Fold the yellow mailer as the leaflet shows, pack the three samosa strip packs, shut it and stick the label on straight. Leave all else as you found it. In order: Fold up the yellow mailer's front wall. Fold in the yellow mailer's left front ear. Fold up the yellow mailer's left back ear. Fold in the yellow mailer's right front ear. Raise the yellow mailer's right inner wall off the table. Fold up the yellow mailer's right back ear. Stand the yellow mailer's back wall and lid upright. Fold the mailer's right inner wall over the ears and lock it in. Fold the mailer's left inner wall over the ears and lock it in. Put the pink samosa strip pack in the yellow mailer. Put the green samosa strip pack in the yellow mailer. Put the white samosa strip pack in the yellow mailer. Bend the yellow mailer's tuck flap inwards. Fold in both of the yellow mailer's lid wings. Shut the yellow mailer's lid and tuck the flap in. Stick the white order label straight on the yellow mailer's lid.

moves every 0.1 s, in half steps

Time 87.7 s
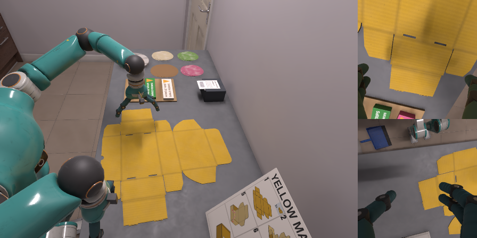C544 R464639308494599515491484598075t500454645i512545647m488545647e419580242 L469660428500600500408500462126t500589637i512413638m488413638e410604475

R510506492509440489500
R511508495511434488500
R511510498511430488500
R513512502509428487500e535554480
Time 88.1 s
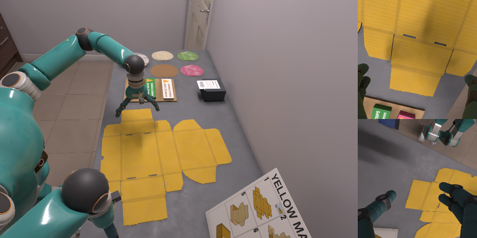C544 R467641307494598521443479579075t500454645i512545647m488545647e424591236 L469660428500600500408500462126t500589637i512413638m488413638e410604475

R513514506508426484500e539556485
R514514512509422482500e543558490
R513514516509420482500
R514514522508418481500e550552504
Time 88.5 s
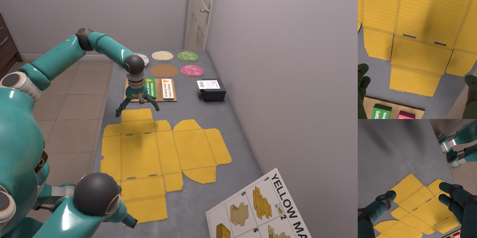C544 R470644310493597525406485531075t500454645i512545647m488545647e434603234 L469660428500600500408500462126t500589637i512413638m488413638e410604475

R514512526506420480500
R513512531506418480500
R512512532506418480500e552544523
R512510537504418479500e550532529
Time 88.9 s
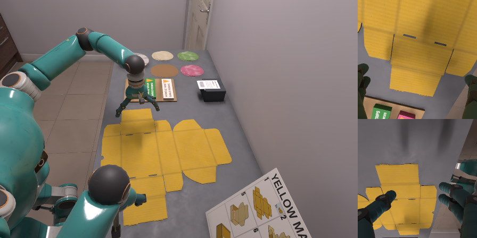C544 R473647317492596525405500469075t500454645i512545647m488545647e446614238 L469660428500600500408500462126t500589637i512413638m488413638e410604475

R508506542503420478500e550526533
R507504543503422478500e549526538
R506504542501424477500e547524541
R506502542500426478500e543516543
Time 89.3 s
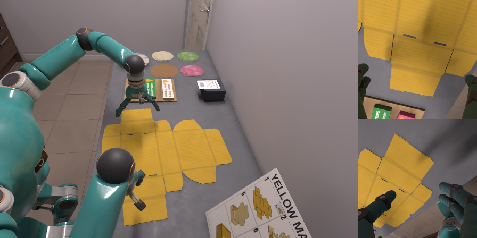C544 R474648326495597522440515421075t500454645i512545647m488545647e457620246 L469660428500600500408500462126t500589637i512413638m488413638e410603475

R503500543499430480500e539512543
R502498540499434480500e536510543
R501496539498440482500e533504544
R500496536497446483500e528500540
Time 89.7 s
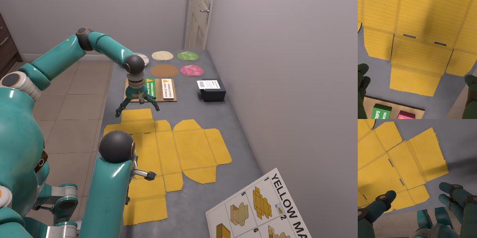C544 R475647335498598519486519403075t500454645i512545647m488545647e465622256 L469660428500600500408500462126t500589637i512413638m488413638e410603475

R498494532496450485500
R497494529497456486500
R499496526498462489500
R498498521497468491500e512494525
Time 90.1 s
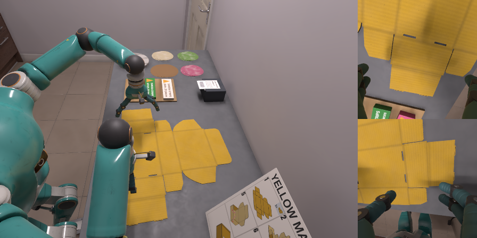C544 R474646341502599517520516403075t500454645i512545647m488545647e470623264 L469660428500600500408500462126t500589637i512413638m488413638e410603475

R499496516498476492500
R498496513499482494500
R497498508498490496500
hold
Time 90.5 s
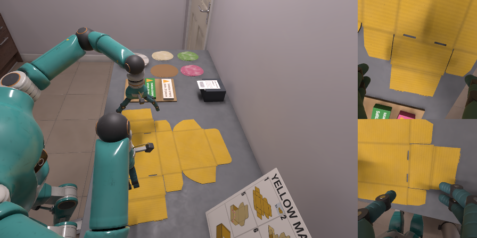C544 R474646343504599516532514406075t500454645i512545647m488545647e472622268 L469660428500600500408500462126t500589637i512413638m488413638e410603475

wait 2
Lt500499501m500501501
Lt500496503i500504503m500504503
Lt500491506i500509506m500509506
Lt500488507i500512507m500512507
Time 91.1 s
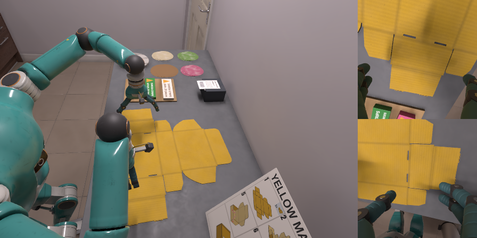C544 R474646343504599516531514406075t500454645i512545647m488545647e472622268 L469660428500600500408500462126t500585640i512416641m488416641e410603475

Lt500490506i500510506m500510506
hold
hold
hold
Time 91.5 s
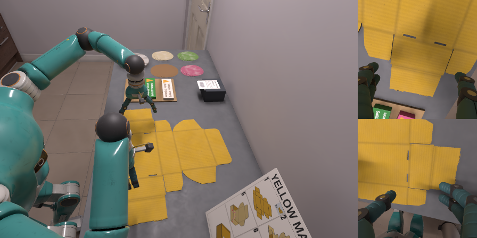C544 R474646343504599516531514406075t500454645i512545647m488545647e472622268 L469660428500600500408500462126t500575646i512426646m488426647e410603475

hold
B498503499
B495510495
R499500502500498500500 B490518491
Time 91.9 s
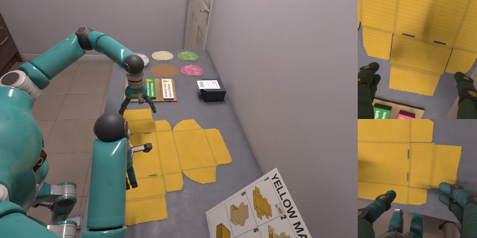C544 R472646344504599516531514406075t500454645i512545647m488545647e470622269 L468660429500600500407500463126t500575646i512426647m488426647e410603476

B487524489
B486527488
B487525489
B491518491
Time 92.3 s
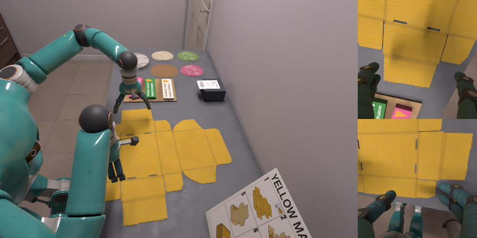C544 R462646349505599516528514405075t500454645i512545647m488545647e458622273 L461660435500600500406500466126t500575646i512426647m488426647e405603483

B495508495
hold
hold
R500500500
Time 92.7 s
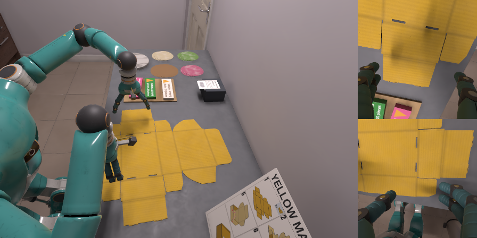C544 R462646349505599516527514405075t500454645i512545647m488545647e456622274 L461660434500600500406500467126t500575646i512426647m488426647e405603484

hold
hold
hold
R506502509 L498500496500494500500t500499500i500502500m500502500
